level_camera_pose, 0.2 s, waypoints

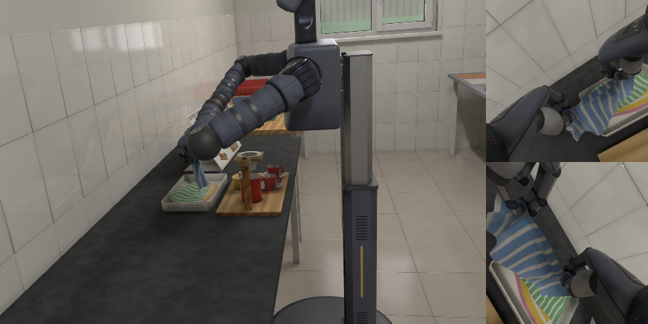R -229 515 1747, -4 99 17, -97 0 -23, 0, tips 17 45 122, 23 56 125, 6 55 125, -10 43 56, -22 42 51. L -221 489 1585, 3 99 14, 98 0 -19, 0, tips 20 -47 121, 26 -59 126, 6 -51 122, -10 -43 56, -22 -42 51. Base. Camera 706, -3 31 95, 100 8 0
R443629687496599517403500477000t500500500i500500500m500500500r500500500l500500500 L445622646503599514598500481000t500500500i500500500m500500500r500500500l500500500 B500500500

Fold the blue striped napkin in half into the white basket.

Rt502524488i497484493m499487493r499500500l501499501 Lt499479489i495518493m500509495l501501500 B500500458
